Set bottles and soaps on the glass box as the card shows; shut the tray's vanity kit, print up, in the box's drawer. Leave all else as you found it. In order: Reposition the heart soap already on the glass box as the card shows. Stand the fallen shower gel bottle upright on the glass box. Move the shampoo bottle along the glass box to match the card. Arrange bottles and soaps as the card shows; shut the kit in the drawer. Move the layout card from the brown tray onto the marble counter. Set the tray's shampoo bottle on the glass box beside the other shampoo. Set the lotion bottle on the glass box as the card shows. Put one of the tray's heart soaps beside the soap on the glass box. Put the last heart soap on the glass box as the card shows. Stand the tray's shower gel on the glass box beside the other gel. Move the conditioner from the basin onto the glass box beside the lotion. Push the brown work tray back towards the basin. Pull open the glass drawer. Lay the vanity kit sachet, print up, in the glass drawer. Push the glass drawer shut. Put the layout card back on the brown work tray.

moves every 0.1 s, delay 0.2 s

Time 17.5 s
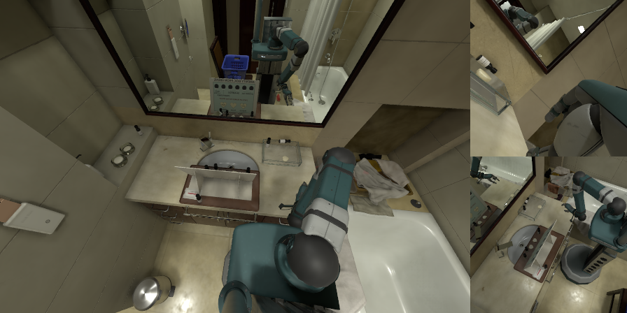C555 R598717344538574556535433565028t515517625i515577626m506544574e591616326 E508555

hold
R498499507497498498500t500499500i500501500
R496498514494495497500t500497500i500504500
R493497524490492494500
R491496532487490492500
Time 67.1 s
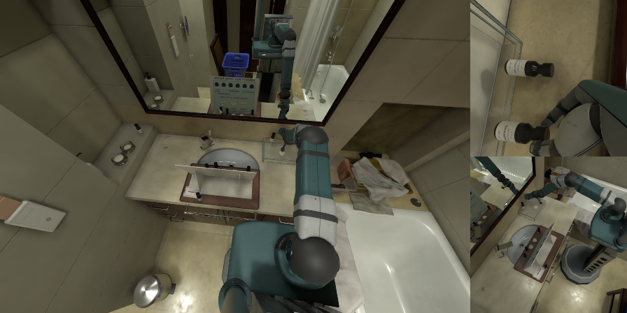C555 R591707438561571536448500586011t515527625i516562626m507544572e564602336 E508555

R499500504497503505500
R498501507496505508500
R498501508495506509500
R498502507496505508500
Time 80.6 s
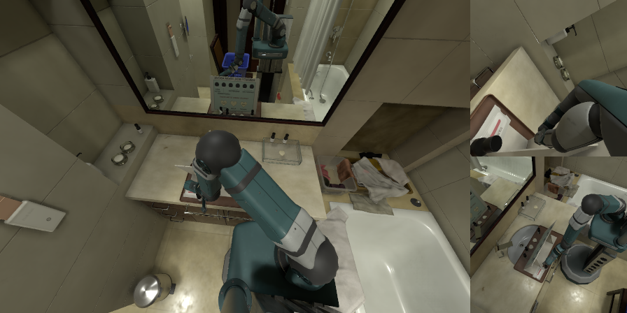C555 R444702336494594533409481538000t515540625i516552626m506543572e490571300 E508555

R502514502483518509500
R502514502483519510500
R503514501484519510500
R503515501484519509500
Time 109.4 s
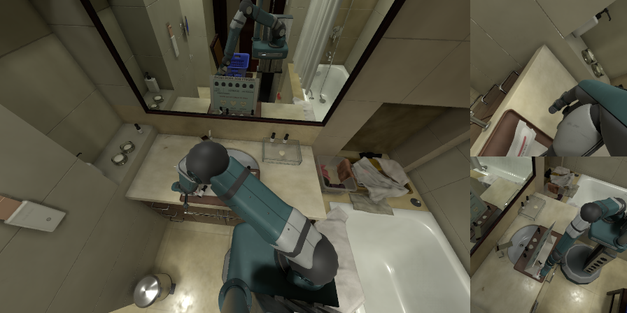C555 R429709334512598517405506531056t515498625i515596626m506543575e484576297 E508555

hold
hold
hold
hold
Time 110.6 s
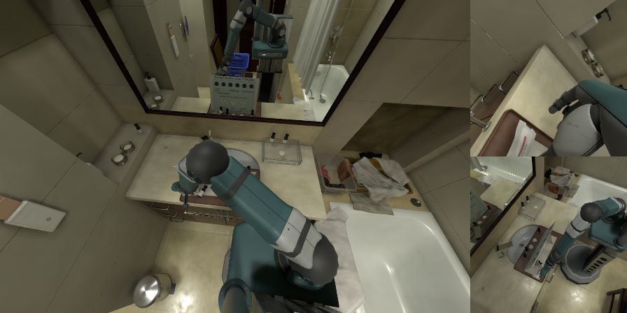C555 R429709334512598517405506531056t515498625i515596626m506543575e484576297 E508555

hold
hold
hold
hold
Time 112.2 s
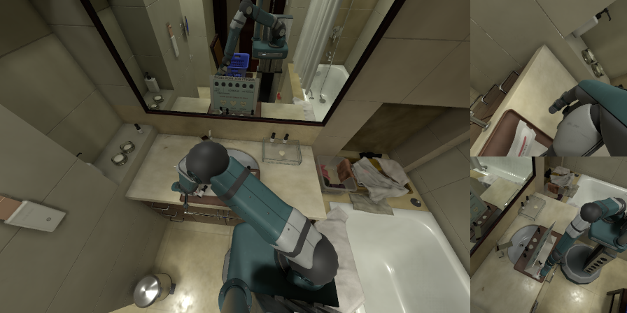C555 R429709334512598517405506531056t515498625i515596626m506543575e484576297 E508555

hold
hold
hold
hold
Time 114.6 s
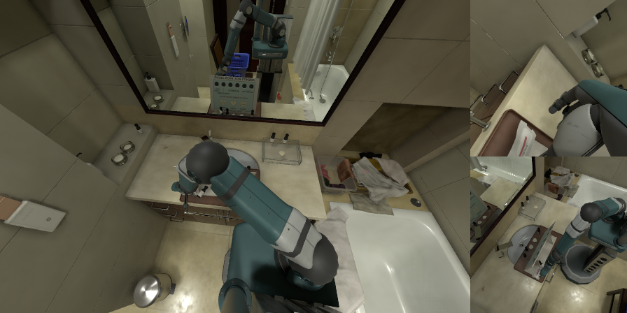C555 R429709334512598517405506531056t515498625i515596626m506543575e484576297 E508555

R506503500t500501500i500499500
R513506499500501500500t500504500i500496500
R522510498500502501500
R529512498501503501500i500496500
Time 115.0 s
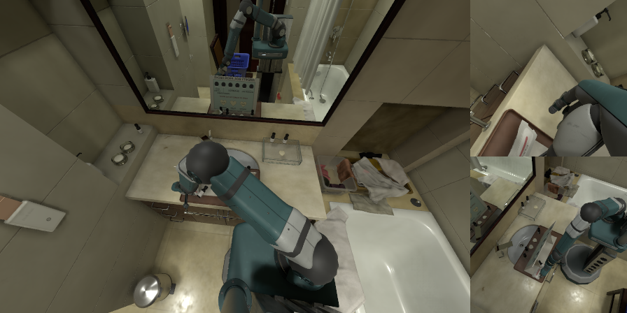C555 R430710334512598517405506532055t515499625i515595626m506543575e484577297 E508555

R534516499501504501500t500503500i500496500
R534518500500505501500t500503500
R527521503500504501500i500496500
R517522506501503500500t500503500
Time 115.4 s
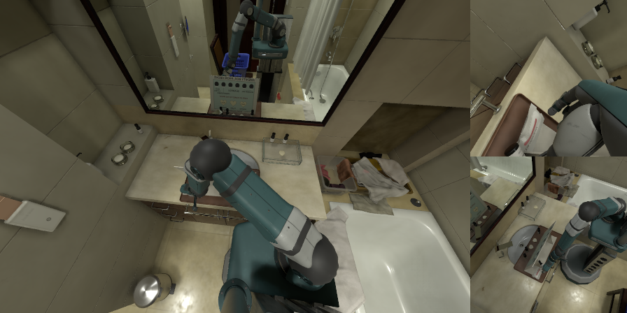C555 R444717333512598517407504537047t515504625i515589626m506543575e486579301 E508555

R509520506500502500500t500507500i500492500m500500499
R504515506500502500500t500502500i500499500
R502508504t501509500i501490500m500500498
Rt500498500i500504500m499500500
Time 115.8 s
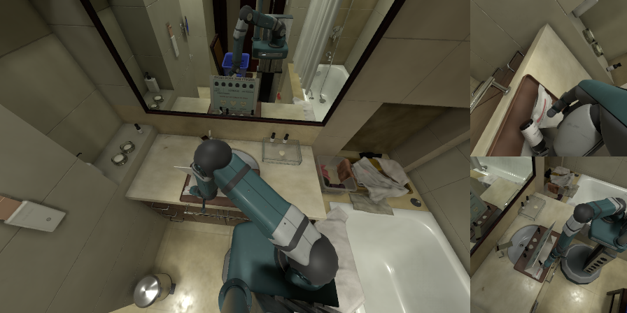C555 R449724335512598517409504541040t515508625i515584626m506543574e485585305 E508555

R500500500m500500501
Rm500500501
hold
hold
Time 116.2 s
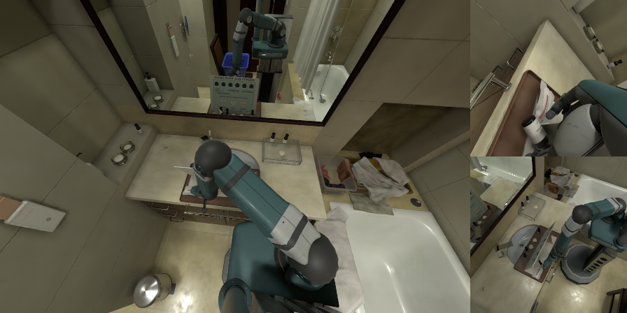C555 R449726336512598517409504541041t515508625i515586626m506543574e485586306 E508555

hold
R500504501
R500509503
R501512504500501500500
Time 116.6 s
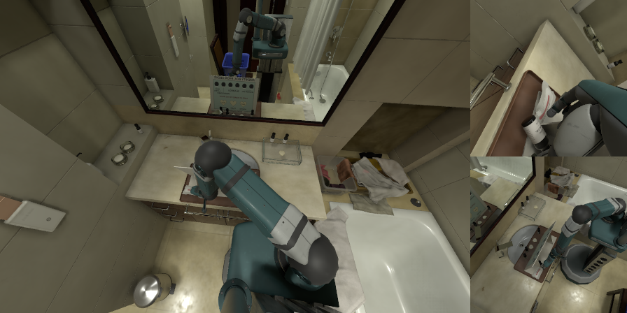C555 R449726336512598517409504541043t515507625i515587626m506543574e485587306 E508555

R501512504
R501512503
R500510503
R501506502
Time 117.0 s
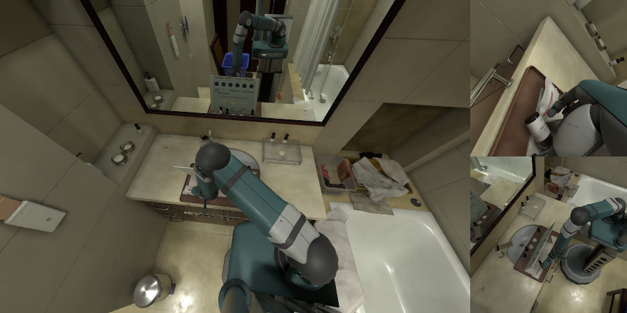C555 R449731337512598517409504542043t515507625i515587626m506543574e484592308 E508555

hold
hold
hold
R500502500
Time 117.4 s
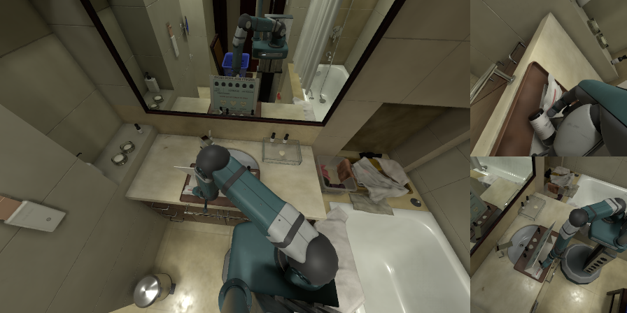C555 R449733338512598517409504542043t515507625i515587626m506543574e484593308 E508555

R500508500
R500510500
R500508499
R500505500i500499500
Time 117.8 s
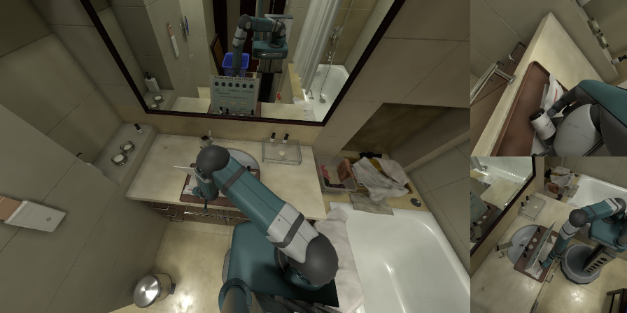C555 R449735338512598518409504542044t515507625i515588626m506543574e484596308 E508555

R500505500
R501506500
R502507499
R503506498
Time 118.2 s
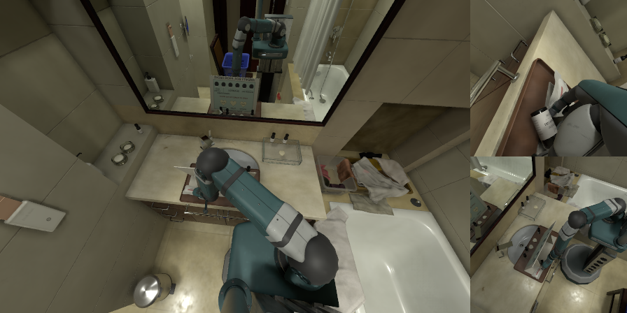C555 R449738338512598517409504542043t515506625i515587626m506543574e483598309 E508555

R504506497
R504506497i501499500
R505507497
R505508497499500499500i502497500
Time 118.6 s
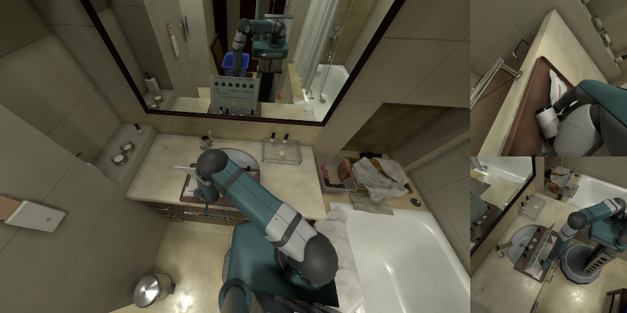C555 R450739338511598518409503542044t515506625i514589625m506543574e483600309 E508555

R506509496i503495501
R507510496i503494501
R507510496i504492501
R507510496498500497500i504490502
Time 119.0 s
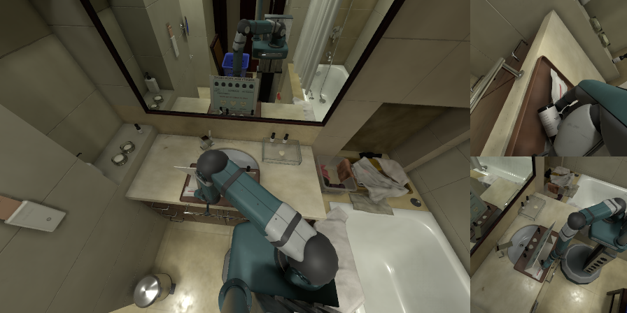C555 R450740337510598519410501543046t515506625i513593624m506543574e483600309 E508555

R508511495i505487502
R509511495i505485502
R509512494i506483502
R509512493i505481502
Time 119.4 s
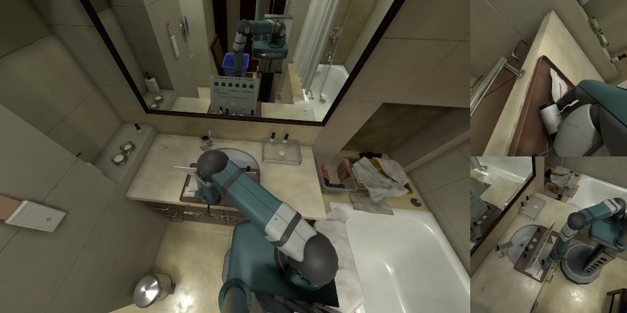C555 R451740336509598519410500543046t515509625i513595624m506543574e483600310 E508555

R510512493t500496499i505479501
R511513492i506477501
R511513491t500493499i506475501
R512513491t500492500i506474501
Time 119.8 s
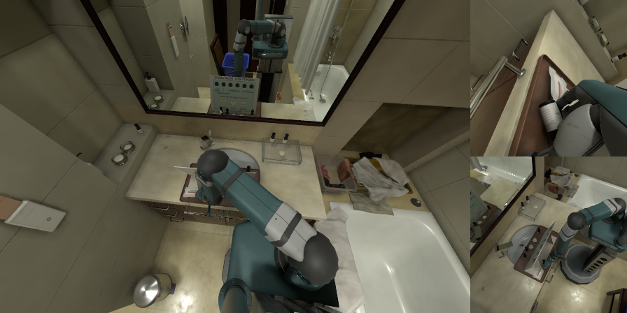C555 R452740336510598519410500543043t515511624i513596624m506543574e483600310 E508555

R511513491t501491500i506474500
R511513490t501489500
R512513490t501488501i505475500
R512513490497499496500i506474500
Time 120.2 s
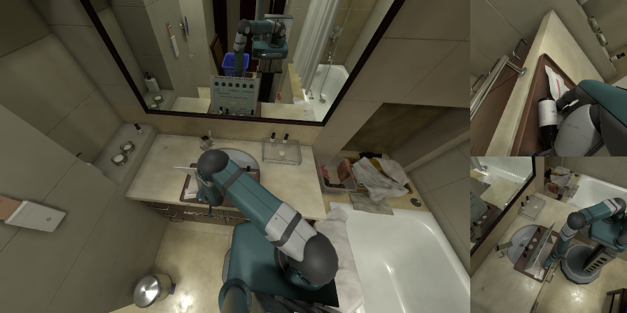C555 R454740335509598520410500544040t514511624i514591625m506543574e483600310 E508555

R512514491t502490500
R512514490t503490500i505475499
R513514489t503491499i504474498
R512514490t503494499i504472498
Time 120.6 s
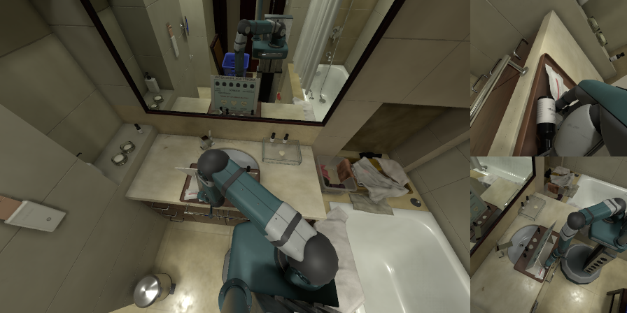C555 R455740335509598520410499544044t514507625i516590625m506543574e484600310 E508555

R511515491
Ri503479500
Rt502511501i501482500m500500498
R510514492t503522500i502475499m500500497
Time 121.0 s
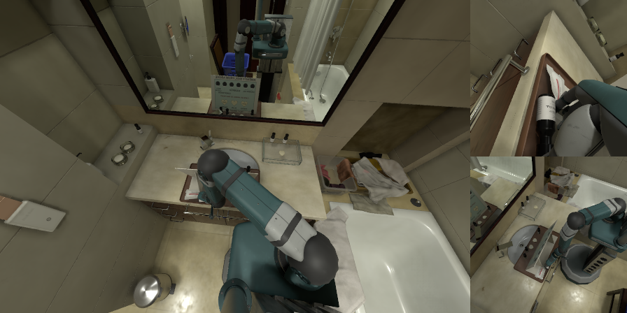C555 R456740334509598520410499544048t513503624i515589625m506543574e483600310 E508555

Rt504528498i503470497m500500497
Rt505525498i504470498m500500497
R506514497498500497500m500500497
R505510497t504514499i504476499m500500497
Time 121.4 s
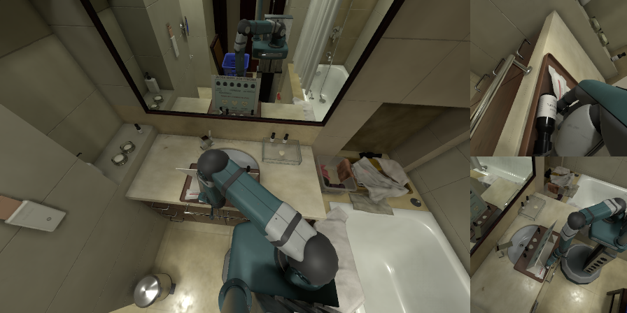C555 R456740333510598519410501543039t511512624i513589625m506543571e483600310 E508555

R504503498t504508499i503481499m500500497
R502494499t504504500i503484500m500500497
R500485500t503502500i503488500m500500497
R497475500499499499500t501492500i501502500m500500506
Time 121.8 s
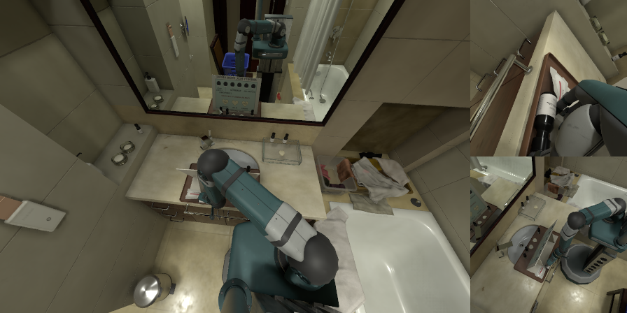C556 R457740332511598518410502543035t514514624i513586625m506544568e484598309 E508555

R494471498t501493500i501504500m500499507
R495480499500499500500t501493500m500500506
Rt500498500i501503500m500501503
Rt500501500
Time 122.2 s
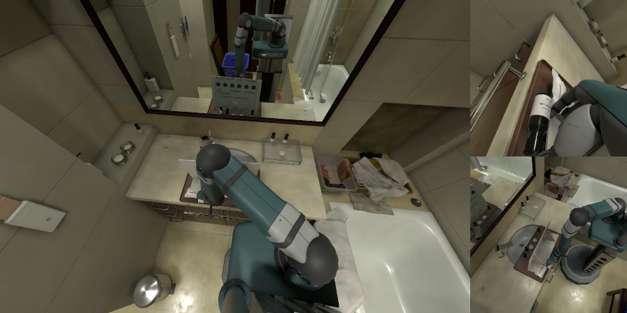C555 R456730332512598517409503542044t515506624i515587625m506543573e485589307 E508555

R500500500
R498489498500499500500
R493469496500498500500
R490461495500498500500i499500500
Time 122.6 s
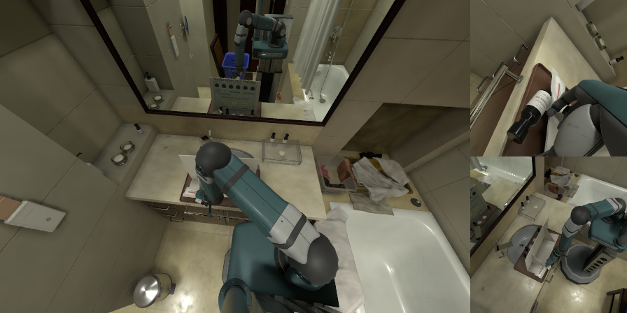C555 R456729331512598517409504542045t515506624i516588625m506544574e485587306 E508555

R492469495500498500500
R495482497
R497493499
hold
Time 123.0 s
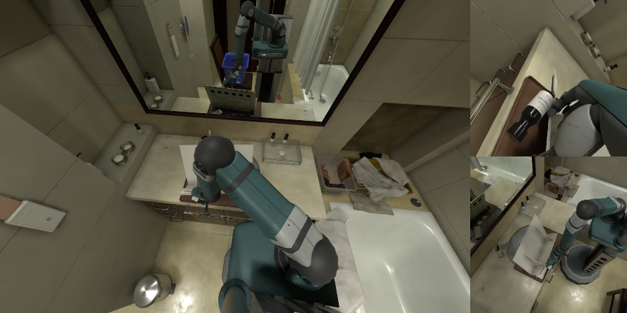C555 R452716330511598518408503539044t515506624i515587625m506544574e488576302 E508555

hold
hold
hold
R499500498
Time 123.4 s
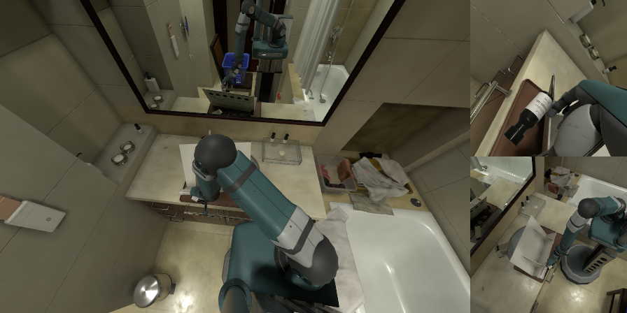C555 R452715330511598518408504539044t515506624i515587625m506544574e488575301 E508555

Ri501500500
hold
hold
hold
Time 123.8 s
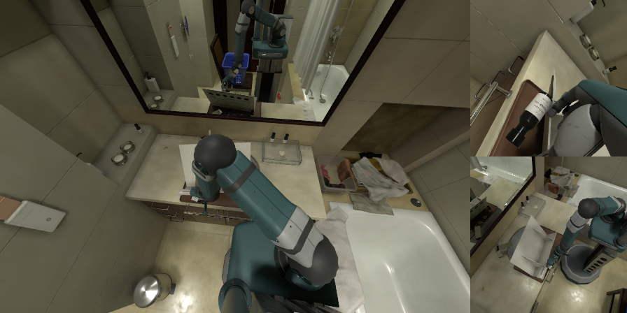C555 R452715329511598517408504539044t515506624i515587625m506544574e488575301 E508555

hold
hold
hold
hold
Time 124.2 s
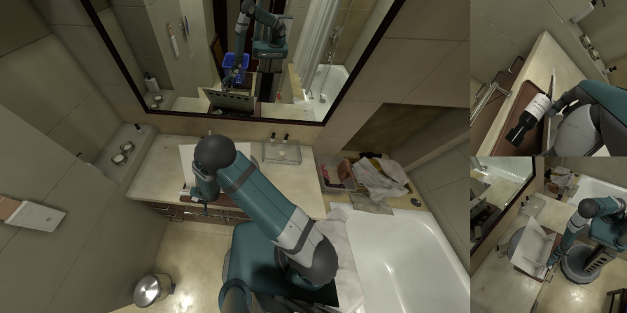C555 R452715329511598517408504539044t515506624i515587625m506544574e488575301 E508555

hold
hold
hold
Ri500500501
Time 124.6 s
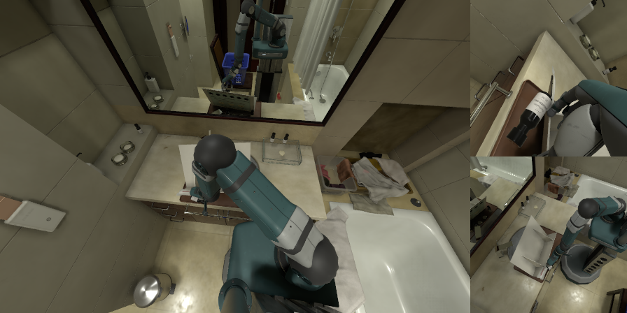C555 R452715329511598517408504539044t515506624i515587625m506544574e488575301 E508555

hold
hold
hold
Ri499500500
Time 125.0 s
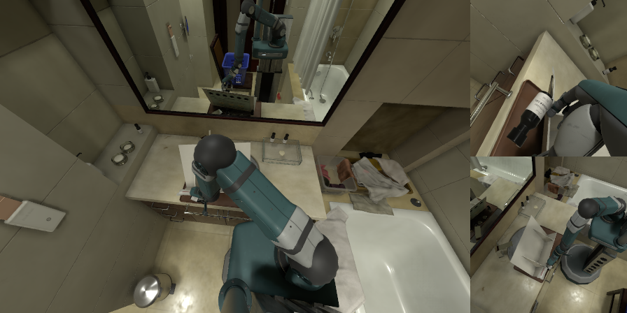C555 R452715329511598518408503539044t515506624i515587626m506544574e488575301 E508555

Ri499501499
hold
R501501500500500500500
hold
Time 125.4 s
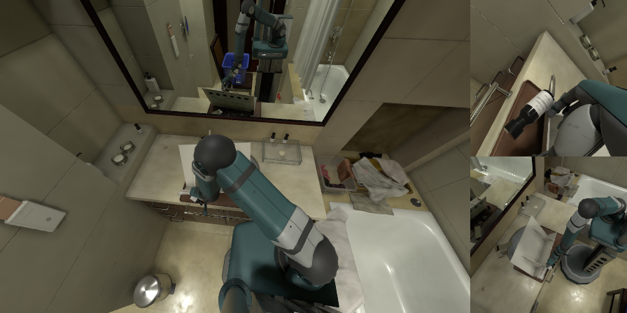C555 R452715329511598518408503539044t515506624i515587626m506544574e488575301 E508555

hold
Ri501499500
R500500501
hold
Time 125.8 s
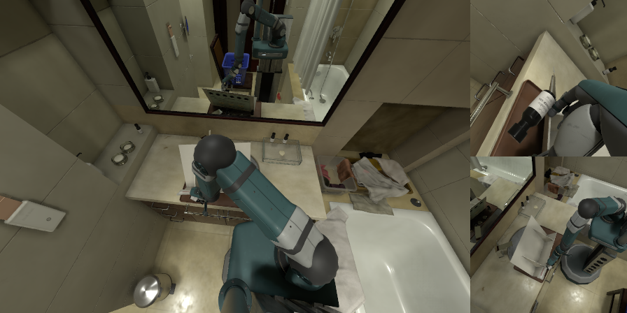C555 R452715329511598518408503539044t515506624i514588625m506544574e488575301 E508555

Ri500499500
hold
hold
Ri500499500
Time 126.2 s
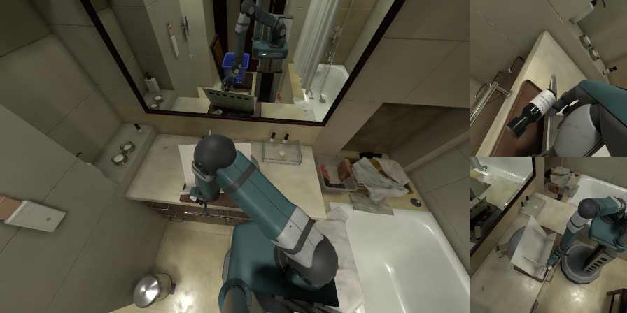C555 R452715329511598518408503539044t515506624i515587625m506544574e488575301 E508555

hold
hold
hold
hold
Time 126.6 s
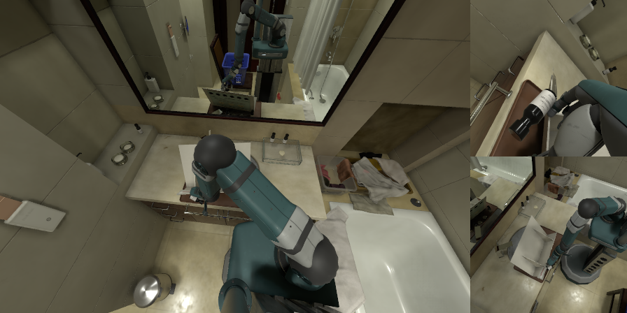C555 R452715329511598518408503539044t515506624i515587625m506544574e488575301 E508555

hold
hold
Ri500498501
hold
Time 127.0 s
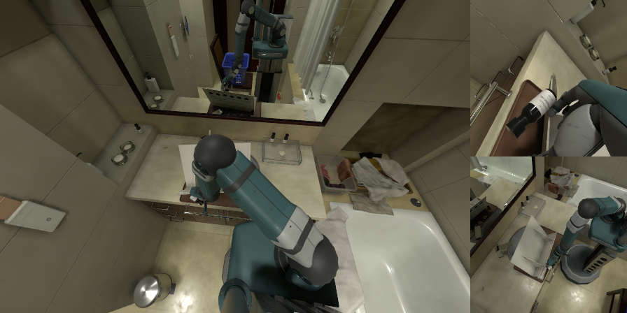C555 R452715329511598518408503539044t515506624i515587625m506544574e488575301 E508555

hold
Ri500499500
hold
hold
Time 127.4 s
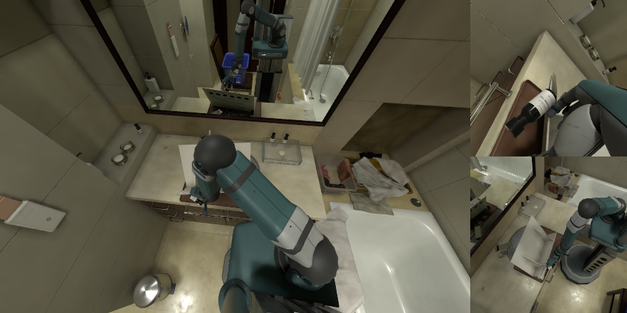C555 R452715329511598518408503539043t515506624i515586626m506544574e488575301 E508555

R501503501
R501507503
R502510505500501500500
R502513507i499501499
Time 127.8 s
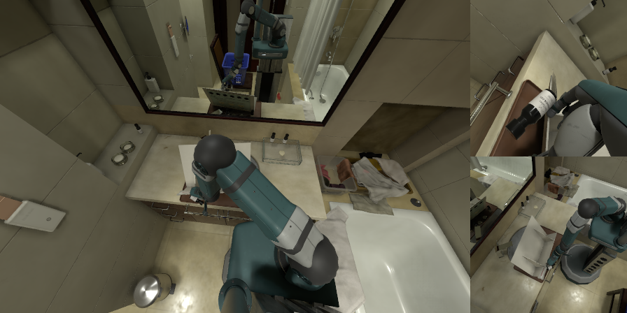C555 R452715330511598518408503539043t515506624i516586626m506544574e487576302 E508555

R503514508
R503514508500502500500
R503513507i499500500
R503512507
